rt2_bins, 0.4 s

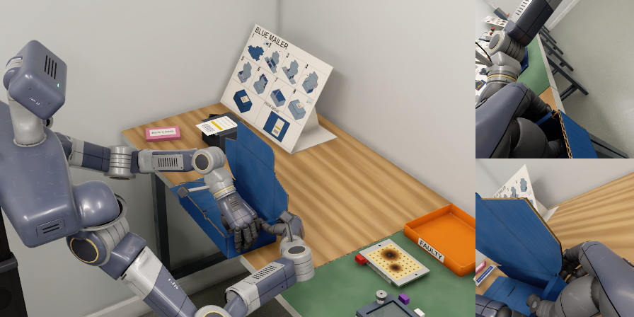R 571 -128 63, -20 92 -33, 98 21 0, 38, tips 35 23 123, 21 76 126, 4 75 125, -13 75 122, -27 77 109. L 474 -136 31, 9 -15 -98, 1 99 -15, 4, tips 14 -29 124, 21 -47 124, 3 -48 125, -12 -50 120, -27 -52 109. Base. Camera -309 -1372 1221, 45 72 -53, 85 -53 0

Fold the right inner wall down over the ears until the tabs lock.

0 128 128 111 128 128 125 134 119 126 128 128 128 128 128 128 128 128 128 128 128 128 128 128 128 128 128 128 128 255 128 128 128 128 128 128 128 128 128 128 128 128 128 128 128 128 128 128
